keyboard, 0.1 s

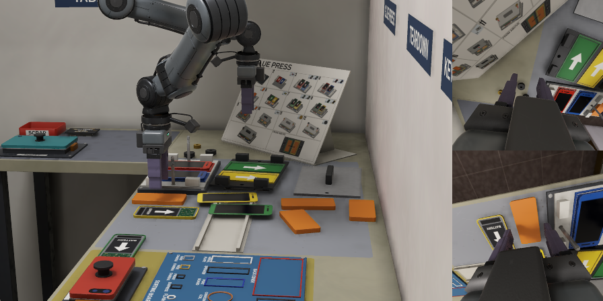R -162 502 1682, 0 100 0, 12 0 99, 66. L 56 412 2070, 0 100 0, -13 0 -99, 43. Base. Camera 556, 0 25 97, 100 1 0

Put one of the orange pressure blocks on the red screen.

R> f1
